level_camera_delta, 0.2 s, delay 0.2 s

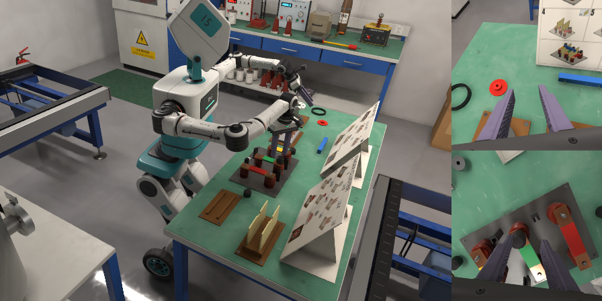R 286 828 1231, 1 100 0, -90 0 -43, 50. L 517 784 1689, 68 72 -11, -16 0 -99, 44. Base. Camera 938, 3 56 83, 100 -6 0

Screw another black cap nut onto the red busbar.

R450499447500439500500 L500500500500500500500 B500500500
